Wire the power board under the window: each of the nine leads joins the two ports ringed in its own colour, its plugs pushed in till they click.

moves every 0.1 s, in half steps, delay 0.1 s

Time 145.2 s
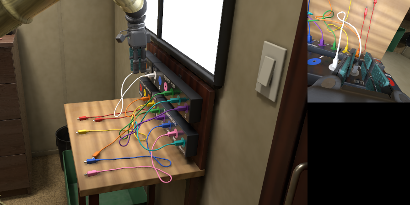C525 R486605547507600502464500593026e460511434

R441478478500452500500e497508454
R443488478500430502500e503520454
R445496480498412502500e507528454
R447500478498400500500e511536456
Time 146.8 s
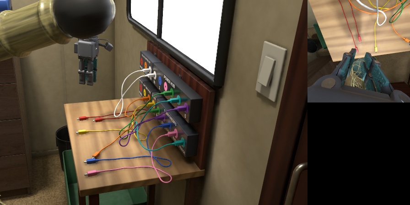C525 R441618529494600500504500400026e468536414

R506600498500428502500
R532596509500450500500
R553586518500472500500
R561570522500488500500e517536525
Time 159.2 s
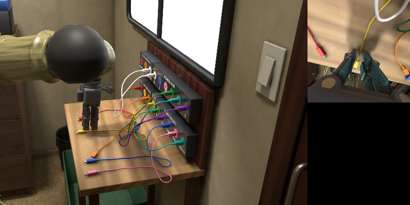C525 R448651508493600497530500405021e467554397

R500514500
hold
hold
R498500500500500500479
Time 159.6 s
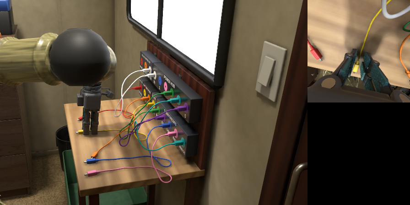C525 R448653508493600497530500405021e467555398

hold
hold
hold
hold
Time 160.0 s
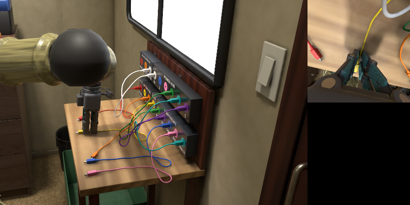C525 R448653507493600497530500405012e467555398

hold
R500488500
R500474502500502500500
R498450508500512500500
R494430516500526500500
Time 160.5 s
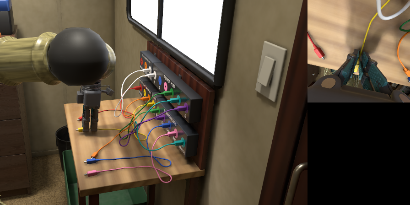C525 R448648508493600498527500404012e466553396

R489420528500550500500e494470508
R485424540498572502500e497460520
R485444550500586502500e503462534
R482466553500594502500
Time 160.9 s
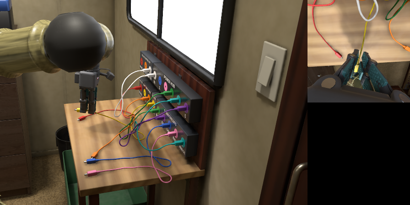C525 R445632516492600502479500402012e466545400

R482482551500596502500e498434552
R483494549502594500500e484398566
R483496550502594500500e482406567
R483498550502592500500e488434564
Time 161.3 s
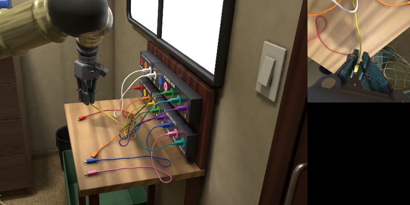C525 R441630527494600507420500439012e464527414

R487500548502590500500e494452564
R493500550502592500500e494454568
R498498556502594500500e490452576
R510500562502596498500e488452584
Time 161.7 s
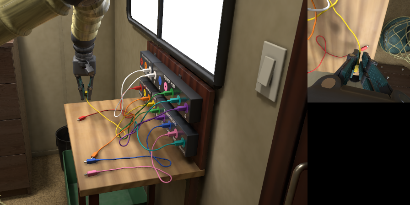C525 R440630538500599510400500503012e462517429

R528500567502598498500e483454592
R544504573502602498500e483458600
R554512578502604498500e483466610
R562520578502598498500e485478610
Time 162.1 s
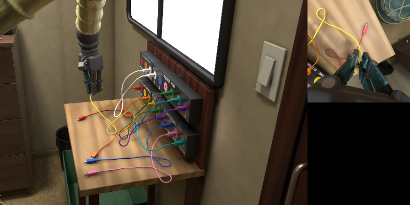C525 R447631551507599508422500563012e460509444

R572528564502580498500e491496590
R579530542502556498500e502512558
R590520517502532498500e514522516
R592510497502514498500e520526487
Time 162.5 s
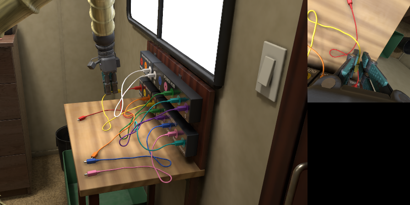C525 R465637563511599504466500594012e459510464

R586504489e519526477
R568502490e515520482
R546500497e510514490
R526496503e504506498
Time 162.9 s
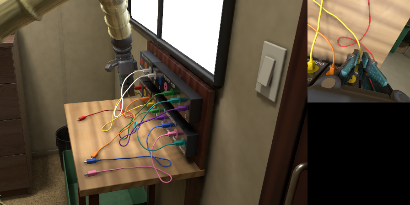C525 R480638562511599504468500595012e463514460

R510498502e500502502
hold
hold
hold
R502498500
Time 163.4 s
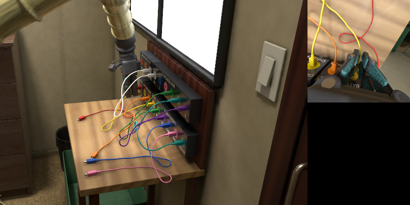C525 R481638562512599504468500595012e463515460

R508496500
R510496502
R510498504500502500500
R510500504
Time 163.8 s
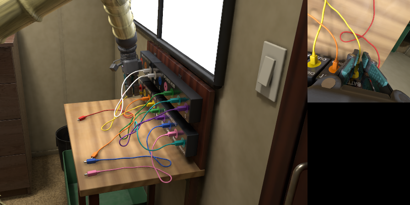C525 R483637562512599504468500595012e463515460

R510500504
R510500502
R512500504
R516500504500500498500
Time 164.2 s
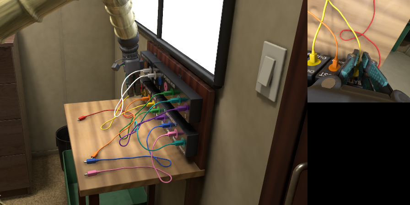C525 R484637563511599504468500595012e463516461

R518500507
R520500507e504508500
R518500505
R520500505
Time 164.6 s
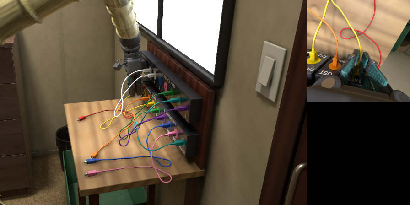C525 R485637563510599503468500595012e464517461

hold
R502502500500500496500
hold
hold
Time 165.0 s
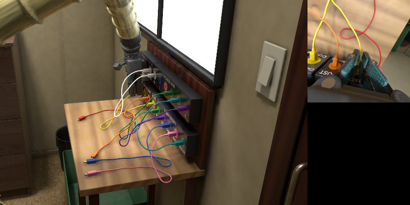C525 R485637563511599503468500595012e463516461

hold
hold
hold
R500500500500500500500
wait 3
R500500500500500500514
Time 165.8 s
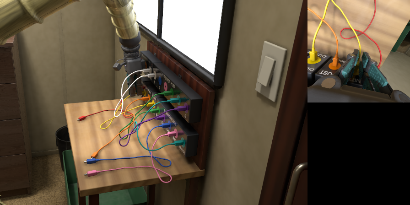C525 R485637563511599503468500595012e463516461

hold
hold
hold
R496496500
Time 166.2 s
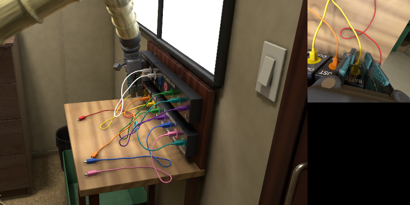C525 R485637563511599503468500595026e463516461

R492486498500500498500
R482470493
R466450489
R458430487e477462463
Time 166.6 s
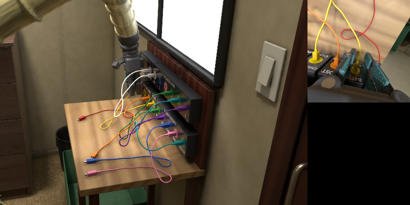C525 R483633562512599503468501595026e461512458

R464412489500496500500e477462455
R474404491500484500500e479468451
R486404496500466500500e489484450
R494416496498444502500e502504448
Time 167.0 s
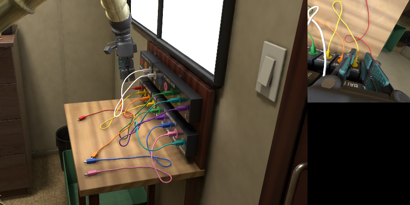C525 R476614560512599505460500592026e457505448

R498438490498422502500e512522442
R495460476498406502500e520538435
R491480458496400502500e524548425
R488494440496398500500e522554417
